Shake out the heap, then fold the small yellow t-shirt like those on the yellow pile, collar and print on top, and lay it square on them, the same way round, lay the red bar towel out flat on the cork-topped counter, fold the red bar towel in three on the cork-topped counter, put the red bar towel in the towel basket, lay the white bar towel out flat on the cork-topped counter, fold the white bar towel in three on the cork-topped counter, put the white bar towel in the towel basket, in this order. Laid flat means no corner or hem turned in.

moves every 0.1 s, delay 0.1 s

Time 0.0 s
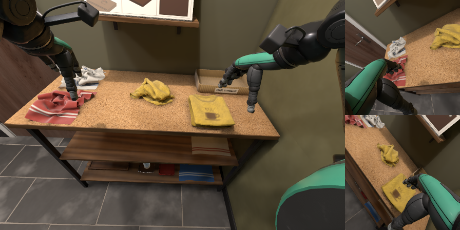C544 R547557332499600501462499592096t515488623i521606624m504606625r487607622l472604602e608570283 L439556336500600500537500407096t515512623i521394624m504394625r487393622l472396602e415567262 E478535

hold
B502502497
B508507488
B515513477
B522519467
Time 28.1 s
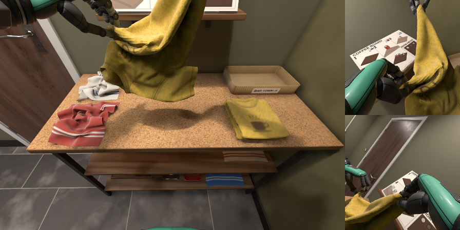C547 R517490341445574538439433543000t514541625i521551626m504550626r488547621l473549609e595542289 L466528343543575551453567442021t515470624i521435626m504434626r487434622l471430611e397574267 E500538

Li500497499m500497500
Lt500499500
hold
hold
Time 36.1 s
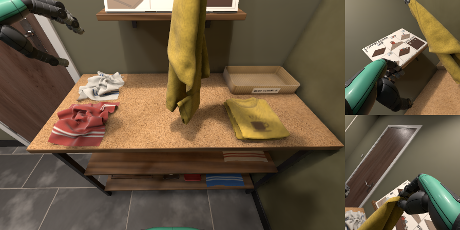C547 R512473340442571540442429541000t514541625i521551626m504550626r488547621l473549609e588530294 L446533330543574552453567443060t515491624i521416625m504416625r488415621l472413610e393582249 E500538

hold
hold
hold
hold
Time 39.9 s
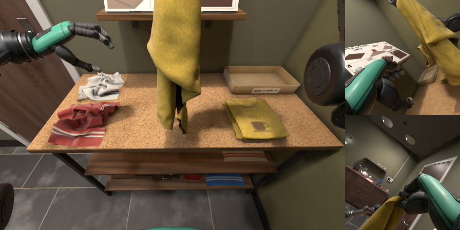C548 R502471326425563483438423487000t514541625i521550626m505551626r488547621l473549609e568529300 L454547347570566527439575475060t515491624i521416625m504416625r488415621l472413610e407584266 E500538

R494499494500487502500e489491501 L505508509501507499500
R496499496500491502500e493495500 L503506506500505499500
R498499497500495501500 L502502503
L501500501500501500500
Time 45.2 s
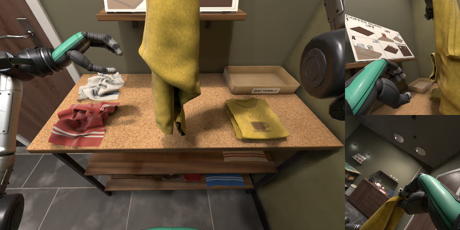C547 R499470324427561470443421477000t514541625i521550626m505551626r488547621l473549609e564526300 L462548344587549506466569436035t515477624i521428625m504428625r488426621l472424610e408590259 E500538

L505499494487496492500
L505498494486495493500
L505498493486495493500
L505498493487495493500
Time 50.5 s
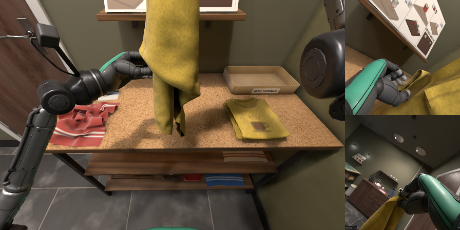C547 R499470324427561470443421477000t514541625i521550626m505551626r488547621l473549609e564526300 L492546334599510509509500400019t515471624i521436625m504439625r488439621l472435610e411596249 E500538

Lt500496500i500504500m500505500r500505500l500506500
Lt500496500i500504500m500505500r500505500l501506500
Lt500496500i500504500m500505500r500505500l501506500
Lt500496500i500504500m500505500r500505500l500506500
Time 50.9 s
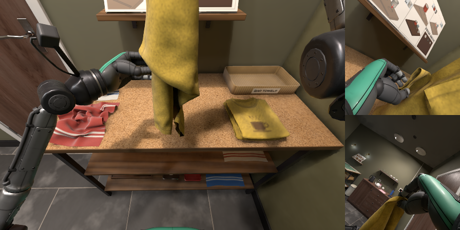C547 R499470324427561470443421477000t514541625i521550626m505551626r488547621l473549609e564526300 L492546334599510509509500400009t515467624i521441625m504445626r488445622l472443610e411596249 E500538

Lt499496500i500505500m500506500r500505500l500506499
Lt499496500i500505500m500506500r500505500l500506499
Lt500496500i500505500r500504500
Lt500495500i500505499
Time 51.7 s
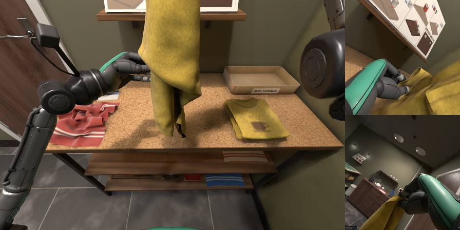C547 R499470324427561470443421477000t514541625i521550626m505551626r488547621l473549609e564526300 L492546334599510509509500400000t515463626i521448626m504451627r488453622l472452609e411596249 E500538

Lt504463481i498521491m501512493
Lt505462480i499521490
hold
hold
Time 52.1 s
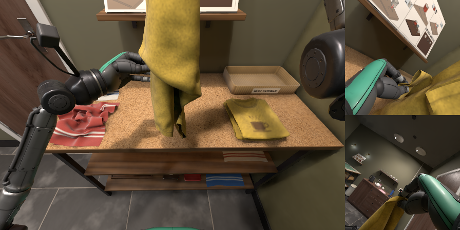C547 R499470324427561470443421477000t514541625i521550626m505551626r488547621l473549609e564526300 L492546334599510509509500400000t516462626i521449626m508451627r488453622l472452609e411596249 E500538

hold
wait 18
L499499500500500501500
R503500498500502500500 L493495500501501504500
R507501497500504499500 L485491501502501507500
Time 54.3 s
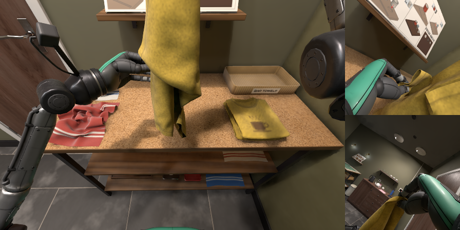C547 R500470323427562471443421477000t514541625i521550626m505551626r488547621l473549609e565527300 L491545334599512509509501400000t516462625i521449626m508451627r488453622l472452609e409595250 E500538

R512503496500507499500 L477487501502500512500
R514504496500508499500 L472482500503500515500
R515505496500509499500 L472480500504500516500
R515506495501509499500 L473480500504500516500
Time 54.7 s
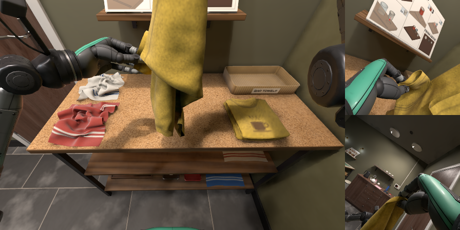C547 R505472322425563480439422484000t514541625i521550626m505551626r488547621l473549609e572532299 L480539334594532510508507401000t516462625i521449626m508451627r488453622l472452609e399585255 E500538

R516506496500508499500 L475479499503500516500
R516506497500508499500 L477478498503500516500
R515507497500509499500 L481478498504501516500
R515508497500509499500 L484477498504501516500
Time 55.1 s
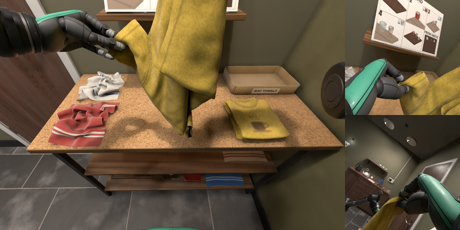C547 R512476321424564490437423492000t514541625i521550626m505551626r488547621l473549609e581538297 L470531334584553512505514401000t516462625i521449626m508451627r488453622l472452609e391573260 E500538

R515508498500508499500 L488477497504500516500
R515507498500508499500 L491477497504499516500
R515508498500508500500 L494476497504500515500
R515509499500508499500 L496475497504500515500
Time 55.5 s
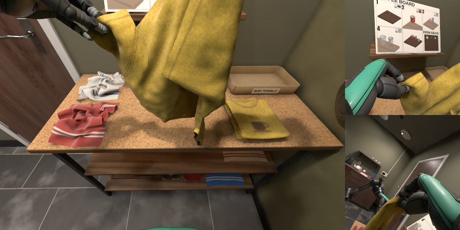C547 R518479321423564500436423500000t514541625i521550626m505551626r488547621l473549609e588543293 L465522333569571516501521402000t516462625i521449626m508451627r488453622l472452609e389560267 E500538

R515510499500508499500e520509488 L499475496504499515500
R515510499500508499500 L500474495504498516500
R516511500500508499500 L501473494505497516500
R516512500500508499500 L501472493505497515500
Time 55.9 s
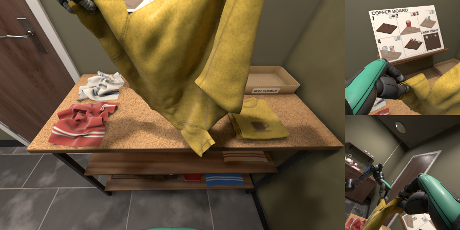C547 R525484321425565509435424508000t514541624i521550626m505551626r488547621l473549609e596547288 L463512331550584523498527404000t516462625i521449626m508451627r488453622l472452609e391546275 E500538

R515513500500508499500 L502472492505497515500
R515513500500508499500 L502471491506497515500
R515514501500508499500 L504470490506497515500e511463510
R515515501500508499500 L505470489506496515500e506458502
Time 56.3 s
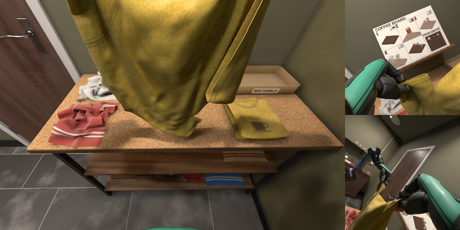C547 R532490322427566519436425516000t514541624i521550626m505551626r488547621l473549609e603552282 L463499328529590531496534406000t516462625i521449626m508451627r488453622l472452609e396531281 E500538

R515515501499508499500 L505469489507496515500e505454496
R515514501499507499500 L505469488506496514500e506456493
R512512501500506499500 L505475489505497512500e506463492
R508509501500504499500 L504482492504498508500e504475493
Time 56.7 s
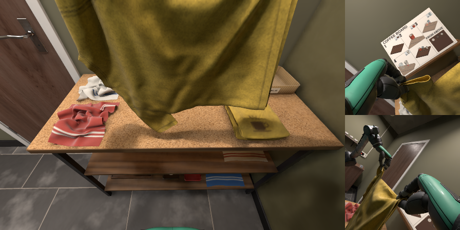C547 R538496323430567526438425523000t514541624i521550626m505551626r488547621l473549609e608556275 L465487324507591540493541409000t516462625i521449626m508451627r488453622l472452609e398513279 E500538

R504505501500502499500 L502490496502499504500e502486495
hold
hold
hold
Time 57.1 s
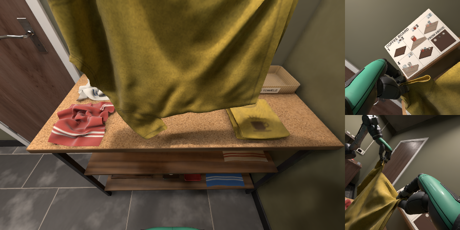C548 R539498323431567527437426524000t514541624i521550626m505551626r488547621l473549609e609557273 L465485323503591542493542410000t516462625i521449626m508451627r488453622l472452609e399509278 E500538

hold
hold
hold
hold
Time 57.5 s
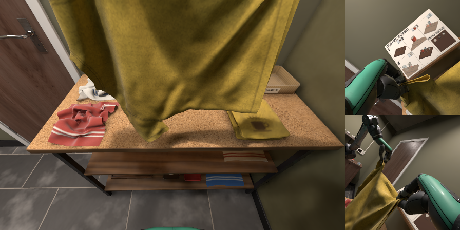C548 R539498323431567527437426524000t514541624i521550626m505551626r488547621l473549609e609557274 L465485323503591542493542410000t516462625i521449626m508451627r488453622l472452609e399509278 E500538

hold
hold
hold
hold
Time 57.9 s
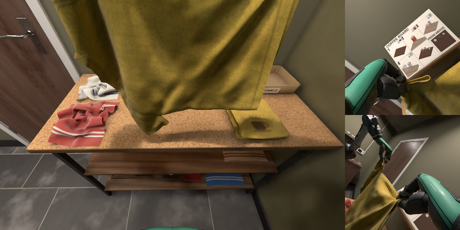C548 R539498323431567527437426524000t514541624i521550626m505551626r488547621l473549609e609557273 L465485323504591542493542410000t516462625i521449626m508451627r488453622l472452609e399509278 E500538

hold
hold
hold
hold
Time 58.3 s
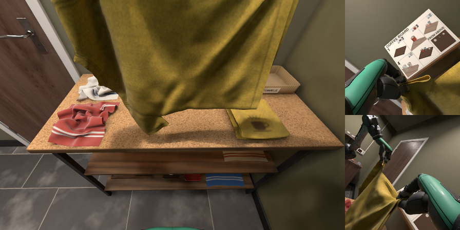C548 R539498323431567527437426524000t514541624i521550626m505551626r488547621l473549609e609557273 L465485323504591542493542410000t516462625i521449626m508451627r488453622l472452609e399509278 E500538

hold
R500487500 L500487500e501489495
R500482503 L500482503e499481488
R501512516 L499511516e490498489
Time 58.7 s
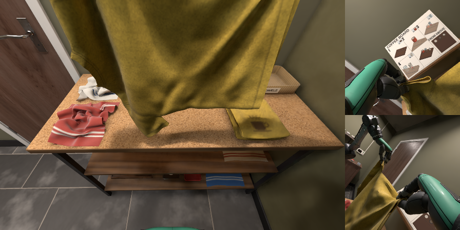C548 R539494323431567527437426524000t514541624i521550626m505551626r488547621l473549609e609556274 L465481323504591542492542410000t516462625i521449626m508451627r488453622l472452609e399507277 E500538

R500540525 L499540525e484519495
R500510500 L499510500
R500468472 L500468471
R501489489 L501489488501500500500
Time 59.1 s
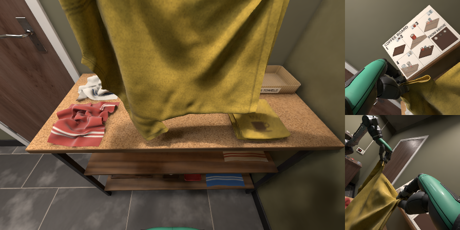C548 R539498325431567527438426525000t514541624i521550626m505551626r488547621l473549609e608559273 L465486325504591542493542409000t516462625i521449626m508451627r488453622l472452609e396508272 E500538

R501530521 L501530520
R499510509 L499510510
R499471480 L499471481e507480495
R501491492 L500491492
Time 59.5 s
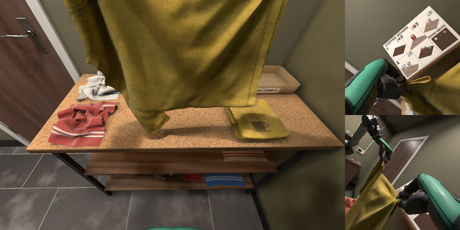C548 R539496323431567527437426525000t514541624i521550626m505551626r488547621l473549609e609556273 L465483323504591542493542409000t516462625i521449626m508451627r488453622l472452609e397505272 E500538

R501531520 L501531519
R499521514 L500522513
R499487488 L499488489
R501479479 L500478480
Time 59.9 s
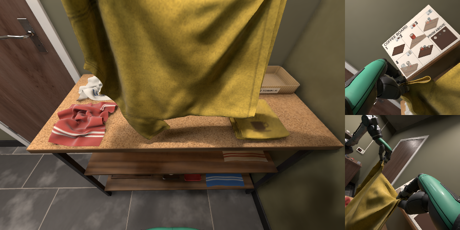C548 R539502327431567527438426525000t514541624i521550626m505551626r488547621l473549609e607560273 L465489327503591542493542410000t516462625i521449626m508451627r488453622l472452609e395509273 E500538

R501490486 L501489486
hold
hold
hold
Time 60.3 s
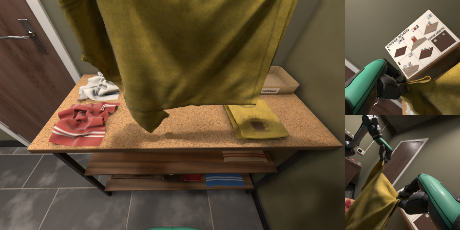C547 R539498323431567527437426524000t514541624i521550626m505551626r488547621l473549609e609558274 L465485323503591542493542410000t516462625i521449626m508451627r488453622l472452609e396506274 E500538

hold
R500499500 L500499499
L500499499
hold
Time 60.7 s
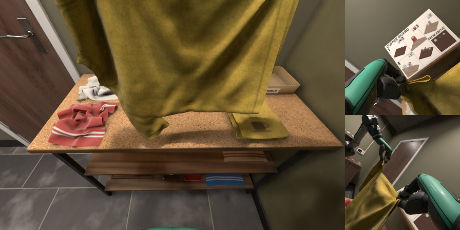C547 R539498324431567527437426524000t514541624i521550626m505551626r488547621l473549609e608558274 L465485323503591542493542410000t516462625i521449626m508451627r488453622l472452609e396506274 E500538

hold
hold
hold
hold
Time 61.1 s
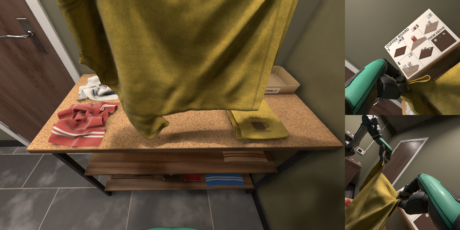C547 R539498324431567527437426524000t514541624i521550626m505551626r488547621l473549609e608557274 L465485323503591542493542410000t516462625i521449626m508451627r488453622l472452609e396506274 E500538

hold
L500499500
hold
hold
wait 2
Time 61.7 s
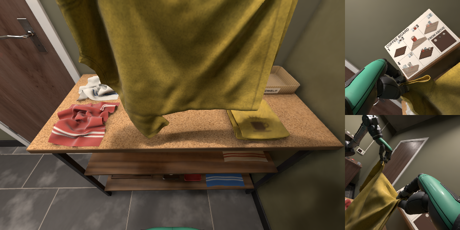C547 R539498324431567527437426524000t514541624i521550626m505551626r488547621l473549609e608557274 L465485323503591542493542410000t516462625i521449626m508451627r488453622l472452609e396506274 E500538

hold
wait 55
R500504493500501500500 L502500494498503500500
R501510485499502499500e510507484 L504501488495507501500
R503517478499503498500 L505504482493510501500
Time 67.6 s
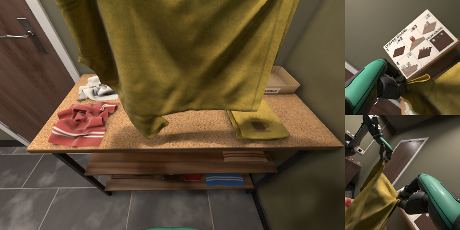C547 R540500321432568528437426526000t514541624i521550626m505551626r488547621l473549609e610559271 L466486321505592539488539409000t516462625i521449626m508451627r488453622l472452609e396506274 E500538

R503521474499503497500 L507507480492511501500
R502526476498503497500 L506511482492510501500
R502528482498503497500 L505513487493509502500
R501531490498502497500 L503517493495507502500e494508498
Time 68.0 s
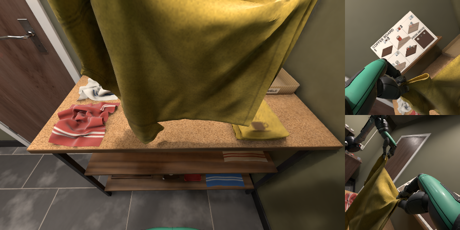C547 R541511311436571530436429530000t514541624i521550626m505551626r488547621l473549609e614567260 L469490313508596527474528408000t516462625i521449626m508451627r488453622l472452609e395508274 E500538

R500534496498501496500 L501521498496504501500e492509496
R500538498498501496500 L500528501496503501500
R500541499499501497500 L501535501497502501500
R500544500499501497500 L501540502498501500500
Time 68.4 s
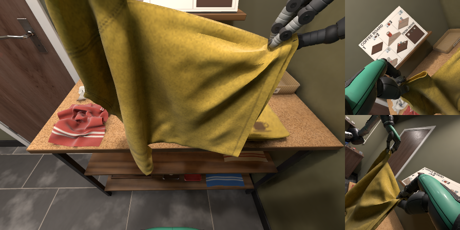C547 R541525310439574530434432533000t514541624i521550626m505551626r488547621l473549609e612575253 L469500312507597522468523408000t516462625i521449626m508451627r488453622l472452609e393512273 E500538

R501542500498501496500 L501541503498501500500
R501537501498502497500 L501538503
R501532502499502497500 L501534505
R501529506499501497500 L501530510
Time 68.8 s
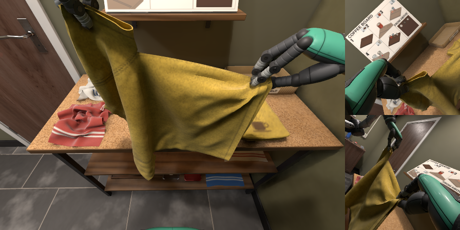C547 R542543310443576530433435536000t514541624i521550626m505551626r488547621l473549609e607586243 L470518314507598520467521408000t516462625i521449626m508451627r488453622l472452609e388521270 E500538

R500526510498501497500 L501528515501499500500
R500524515498502497500 L500527521501498500500e497511498
R500522519 L500526526501497500500e497509499
R500520522499502498500 L500525530502497500500
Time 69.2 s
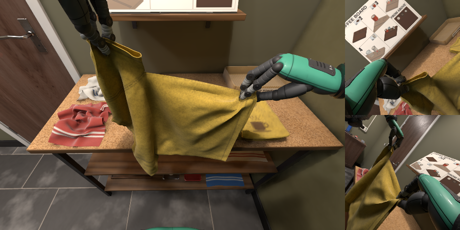C547 R542554315447579530431439539000t514541624i521550626m505551626r488547621l473549609e605589238 L470530321507598521469522407000t516462625i521449626m508451627r488453622l472452609e385527269 E500538

R500520524499502498500 L499525532502497500500
R500519524499502498500 L499524533502497499500
R500518524499502498500 L499523533502496499500
R500517523500502498500 L500523531502496500500
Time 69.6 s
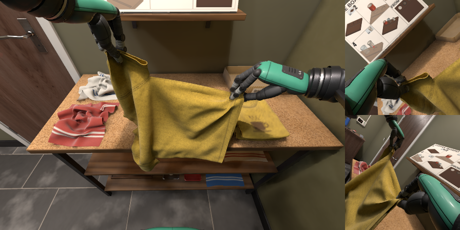C547 R542564327450581529430442542000t514541624i521550626m505551626r488547621l473549609e604589242 L470542337507597523474524406000t516462625i521449626m508451627r488453622l472452609e387533272 E500538

R500516522500502499500 L500523529502497500500
R500516519500502499500 L500522527502498500500
R500516517499502499500 L499522525501498500500
R500515517 L499521523501498500500
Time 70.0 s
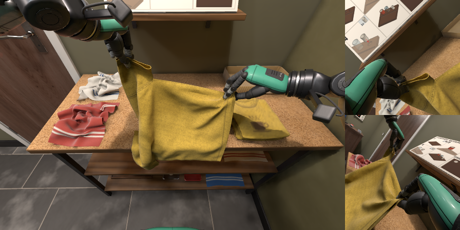C547 R542571336452582530430443544000t514541624i521550626m505551626r488547621l473549609e602590246 L470552349506597525478526406000t516462625i521449626m508451627r488453622l472452609e390537275 E500538

R500515517500502499500 L500522523501498500500e505506506
R500515516 L500521523501498500500
R500515515500501499500 L500521522501498500500
R500513515500501499500 L499521521501498500500
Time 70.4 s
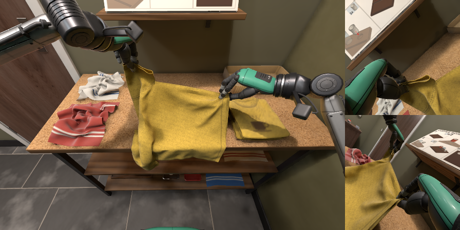C548 R541577342453583530430444545000t514541624i521550626m505551626r488547621l473549609e600590248 L470560358505597526480526406000t516462625i521449626m508451627r488453622l472452609e392539277 E500538

R500513515499502499500 L499521521501498500500
R500513515 L500520521500498500500
R500513516500501499500 L500519521500498500500
R500513516500501499500 L500519521501498500500
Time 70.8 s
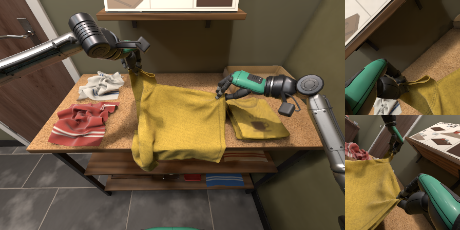C548 R541584350455584530430446547000t514541624i521550626m505551626r488547621l473549609e597591253 L470570369504597526483526405000t516462625i521449626m508451627r488453622l472452609e396544281 E500538

R500511515500502499500 L499519521501498500500
R500511515 L499518520
R500511515500501499500 L499518520501498500500e510504507
R500511515500501499500 L500517520
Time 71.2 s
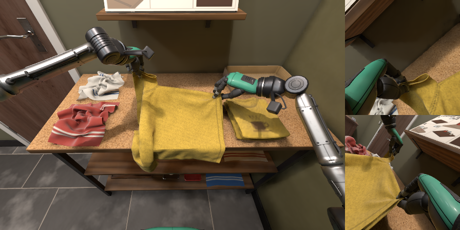C547 R541589357456585530430447548000t514541624i521550626m505551626r488547621l473549609e595591257 L470579378504596526486526405000t516462625i521449626m508451627r488453622l472452609e401547285 E500538

R500509516500502500500 L500515520
R500510516 L499516520501499500500
R500509516500501499500 L499514520
R500509516500502499500 L500514519501499500500
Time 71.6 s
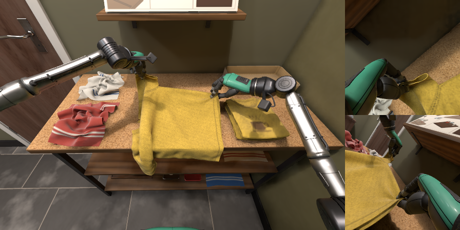C547 R541594364457585531431447549000t514541624i521550626m505551626r488547621l473549609e592590260 L470585386504596527487527405000t516462625i521449626m508451627r488453622l472452609e405549287 E500538

R500508516 L500514519502498500500
R500508516500501499500 L500514519
R500508516499501499500 L499513519
R500508516499502499500 L499513518501499500500
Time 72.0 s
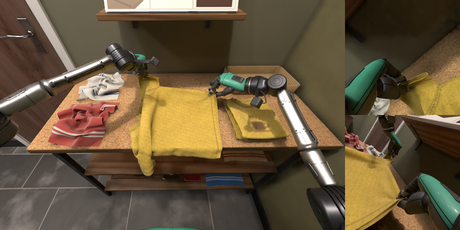C547 R541598372458586531431448551000t514541624i521550626m505551626r488547621l473549609e588588267 L470592396503596528489528405000t516462625i521449626m508451627r488453622l472452609e413552291 E500538

R500508516 L500513518502499500500
R500508516 L500513518502499500500
R500507517500502500500 L499512518502499500500
R500506517500502499500 L499511518502499500500
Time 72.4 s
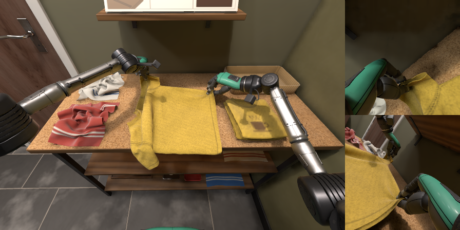C547 R541601379459586531432449553000t514541624i521550626m505551626r488547621l473549609e584586272 L470598404503595530490530405000t516462625i521449626m508451627r488453622l472452609e421554294 E500538

R500506516 L499511518502499500500
R500506516500501499500 L500510518502499500500
R500506517500502500500 L500510518502499500500
R500505517 L500509518502499500500
